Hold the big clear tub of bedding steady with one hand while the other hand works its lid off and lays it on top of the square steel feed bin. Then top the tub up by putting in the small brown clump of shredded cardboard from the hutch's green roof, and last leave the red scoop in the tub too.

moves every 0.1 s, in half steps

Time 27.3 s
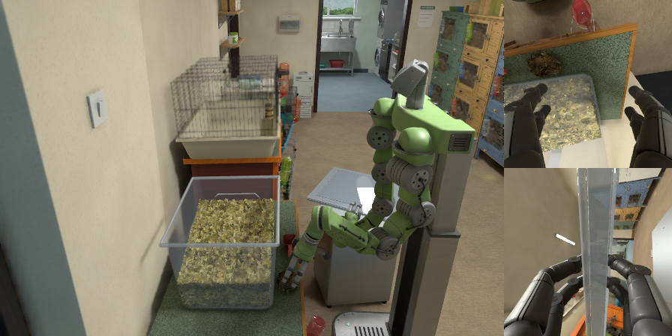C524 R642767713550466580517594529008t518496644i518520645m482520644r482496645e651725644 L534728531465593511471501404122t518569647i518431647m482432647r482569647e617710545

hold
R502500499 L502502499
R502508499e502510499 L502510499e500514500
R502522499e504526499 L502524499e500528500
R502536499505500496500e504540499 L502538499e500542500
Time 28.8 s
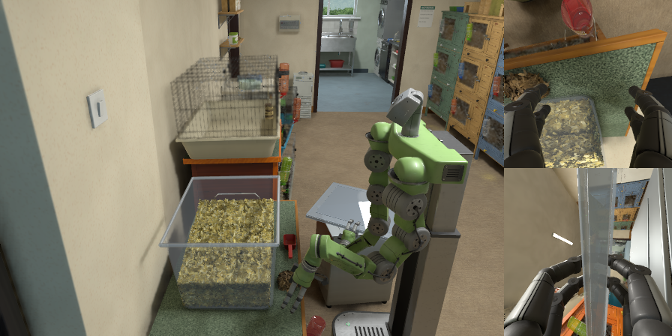C524 R642796713550466580518594529008t518496644i518520645m482520645r482497645e649753644 L534757531465593511471501404122t518569647i518431647m482432647r482569647e618739545

R502528499e513540493 L502530499e496538499
R502514499e507522495 L502516499
Re500506500
hold
hold
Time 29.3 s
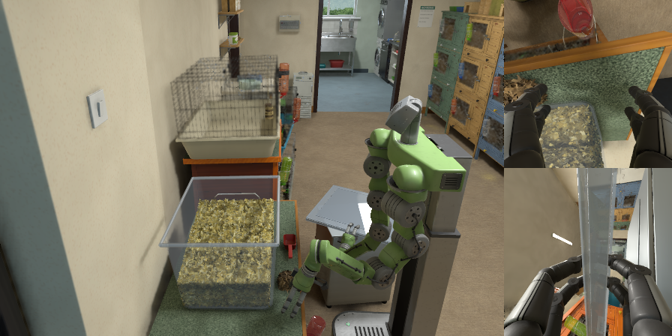C524 R642800713550466580518594529008t518496644i518520645m482520645r482497645e651759643 L534761531465593511471501404122t518569647i518431647m482432647r482569647e617744545

hold
R500504500502500499500
R500512500500500500500
R500524500495500504500
R501534502491500505500
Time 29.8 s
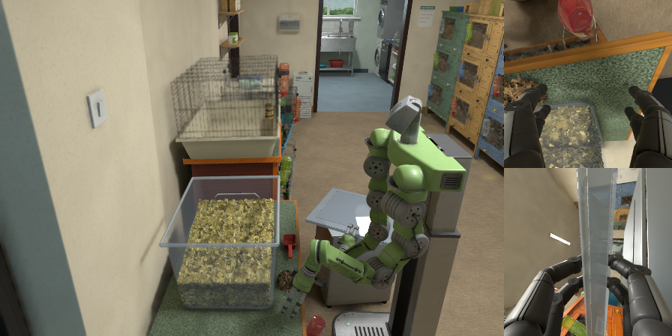C524 R642803713551470581516595526008t518496644i518520645m482520645r482497644e650759644 L534761531465593511471501404122t518569647i518431647m482432647r482569647e617744545

R501542502488500508500
R503548501486500509500
R503542501489500506500
R501530502493500505500
R500518500m500460481
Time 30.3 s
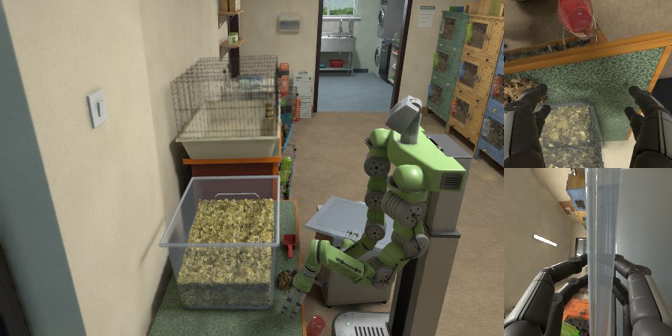C524 R642815714552483584509599514008t518498644i518521645m482521645r482498644e646760646 L534761531465593511471501404122t518569647i518431647m482432647r482569647e617744545

R502510499498500501500
Ri500459480
hold
hold
R500498500500500500500t500516489i500477492m500478492r500526481
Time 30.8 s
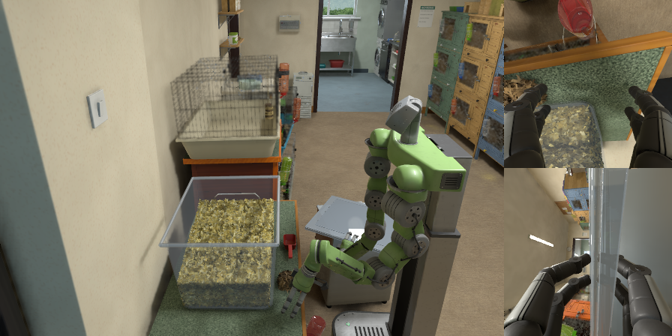C524 R642816714553485584508599512007t518498643i518522646m482521645r482498643e646760647 L534761531465593511471501404122t518569647i518431647m482432647r482569647e617744545

Rt500501500i500499500m500499500r500501500
Rt500499500i500501500m500501500r500499500
Rt500499500i500501500m500501500r500499500
Rt500498499i500501500m500501500r500499499
R502500499500500500500t500498500i500501500m500501500r500498500 L500498500
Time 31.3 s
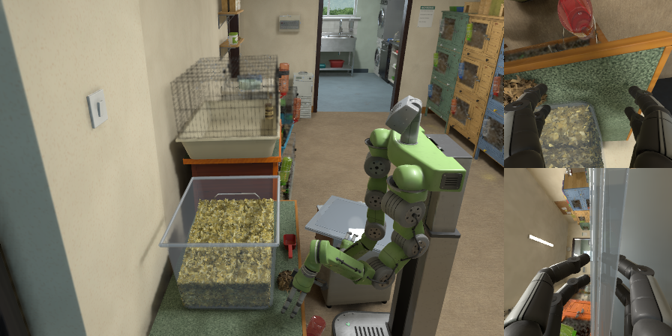C524 R642816714553486584508599512013t518496644i518525646m482525646r482496644e646760647 L534761531465593511471501404122t518569647i518431647m482432647r482569647e617744545

Rt500485501i500507500m500507500r500486501
Rt500479502i500515500m500515500r500478502
Rt500475502i500521499m500522499r500474502
Rt500481502i500522499m500522499r500479502
Ri500512500m500512500r500487501
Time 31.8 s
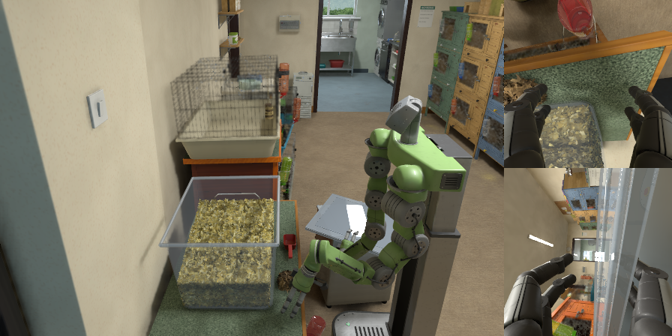C524 R642816713553486584507599512062t518468646i518546646m482546646r482470647e646760646 L534761531465593511471501404122t518569647i518431647m482432647r482569647e617744545

Ri500500501m500499500
Rt500498500i500492501m500492501
R499502498i500491501m500491501
R498508494i500492500m500493501
R495512491i500494500m500494500
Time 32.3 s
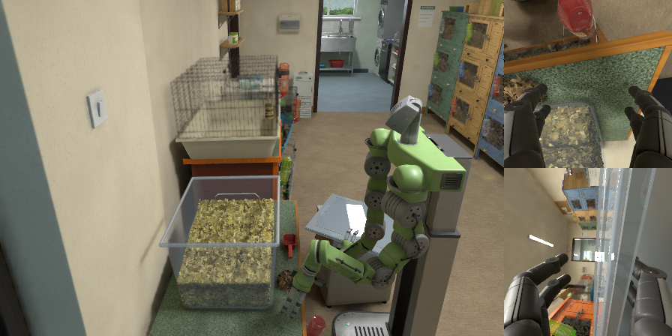C524 R641817713553486584508599512063t518463647i518543647m482542647r482464647e645760647 L534761531465593511471501404122t518569647i518431647m482432647r482569647e617744545

R492516488i500495500m500495500
R490518484i500496500
R489518481498500501500
R488514477495500504500
R484508474491500505500
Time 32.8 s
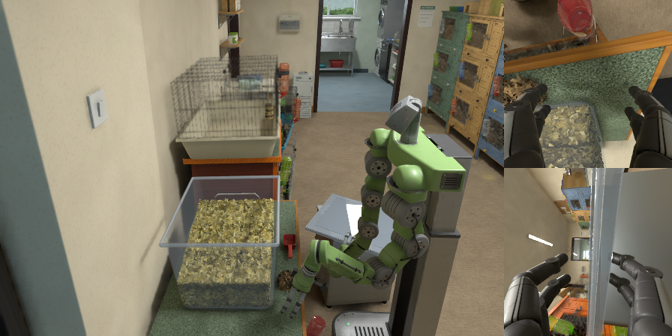C524 R638821708552487584507599511058t518463647i518537647m482537647r482464647e638760649 L534761531465593511471501404122t518569647i518431647m482432647r482569647e617744545

R482502468488502508500
R480494469483502512500
R483486470478500514500
R488482477474500516500
R490480484476500515500
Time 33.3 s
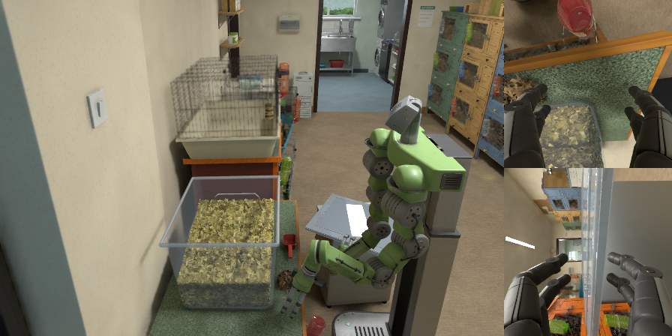C524 R634821701553504585498600496058t518463647i518537647m482537647r482464647e653759649 L534761531465593511471501404122t518569647i518431647m482432647r482569647e617744545

R494482489479500514500
R498486494486500509500
R499492498493500505500
hold
hold
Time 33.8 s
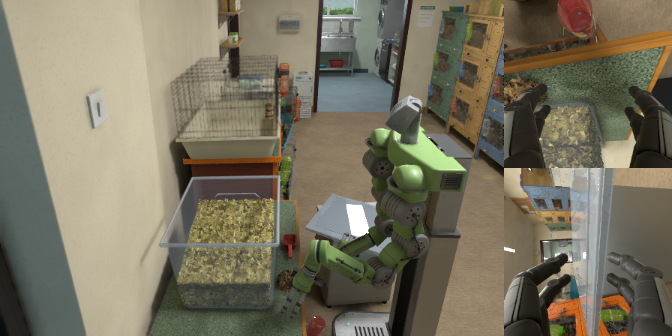C524 R633818699552521583489598482058t518463647i518537647m482537647r482464647e661757650 L534761531465593511471501404122t518569647i518431647m482432647r482569647e617744545

hold
hold
hold
R501502502
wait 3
R500496500 L502496499
